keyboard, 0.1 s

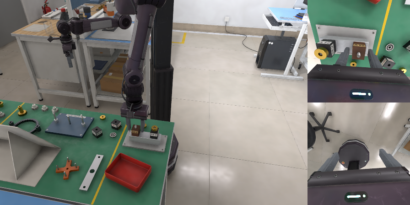R -503 623 1269, 0 100 0, -23 0 97, 110. L -75 686 740, 0 100 0, -98 0 19, 50. Base. Camera 1560, 0 59 80, 100 -1 0

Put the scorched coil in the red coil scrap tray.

L> d1 x40
